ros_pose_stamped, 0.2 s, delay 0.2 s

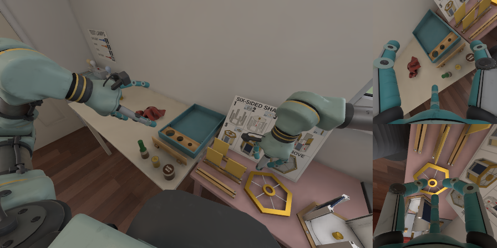R 428 -161 196, 4 -2 -100, 88 -48 4, 36, tips 0 -26 146, 23 13 146, -23 13 146. L 381 279 373, 66 -31 -68, -54 -83 -15, 142, tips 0 82 147, 71 -41 147, -71 -41 147. Base. Camera 105 27 607, 71 23 -66, 31 -95 0
right_pose: {position: {x: 0.4279, y: -0.1609, z: 0.1965}, orientation: {x: 0.859, y: 0.511, z: 0.010, w: 0.019}}
right_gripper: {position: 0.0361}
right_thumb: {thumb_x: 0.0000, thumb_y: -0.0256, thumb_z: 0.1465}
right_index: {index_x: 0.0227, index_y: 0.0132, index_z: 0.1463}
right_middle: {middle_x: -0.0227, middle_y: 0.0132, middle_z: 0.1464}
left_pose: {position: {x: 0.3812, y: 0.2790, z: 0.3733}, orientation: {x: 0.871, y: -0.288, z: 0.396, w: 0.046}}
left_gripper: {position: 0.1421}
left_thumb: {thumb_x: 0.0000, thumb_y: 0.0820, thumb_z: 0.1466}
left_index: {index_x: 0.0711, index_y: -0.0410, index_z: 0.1465}
left_middle: {middle_x: -0.0711, middle_y: -0.0410, middle_z: 0.1465}
base: {forward: 0.0000, left: 0.0000, turn_left: 0.000}

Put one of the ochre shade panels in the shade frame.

right_pose: {position: {x: 0.4437, y: -0.0899, z: 0.1635}, orientation: {x: 0.815, y: 0.579, z: 0.013, w: 0.020}}
right_gripper: {position: 0.0269}
right_thumb: {thumb_x: 0.0000, thumb_y: -0.0211, thumb_z: 0.1465}
right_index: {index_x: 0.0192, index_y: 0.0112, index_z: 0.1463}
right_middle: {middle_x: -0.0192, middle_y: 0.0112, middle_z: 0.1464}
left_pose: {position: {x: 0.3811, y: 0.2796, z: 0.3732}, orientation: {x: 0.871, y: -0.288, z: 0.396, w: 0.047}}
base: {forward: 0.0000, left: 0.0001, turn_left: 0.000}
